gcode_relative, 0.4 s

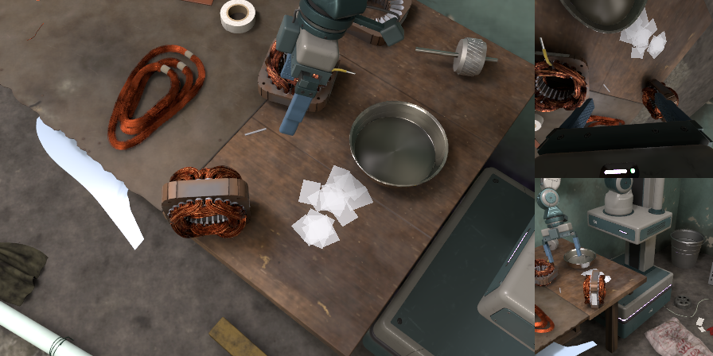R 526 136 130, 7 40 -91, -57 77 29, 110. Camera 276 497 782, 27 -34 -90, -78 -62 0

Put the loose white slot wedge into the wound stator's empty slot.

G91 G1 X31.4 Y9.1 Z-9.6 A-7.5 B-13.3 C17.8 S110.0
